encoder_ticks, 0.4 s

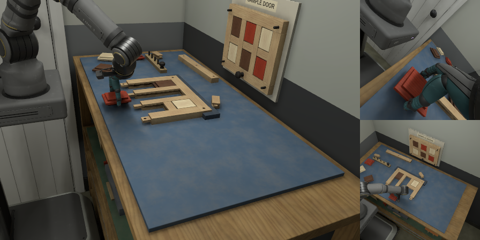R joints 61 26 19 106 20 77 -141, 329 -172 43, 0 2 -100, 0 100 2, 69, tips 13 0 105, 17 82 106, 4 80 105. Torso joints 525. Base. Camera 143 -1070 482, 37 79 -49, 92 -39 6
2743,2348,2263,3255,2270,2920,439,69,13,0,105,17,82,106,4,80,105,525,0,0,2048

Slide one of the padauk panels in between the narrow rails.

2737,2378,2259,3253,2262,2892,429,54,13,13,105,17,77,108,3,71,105,525,0,0,2048
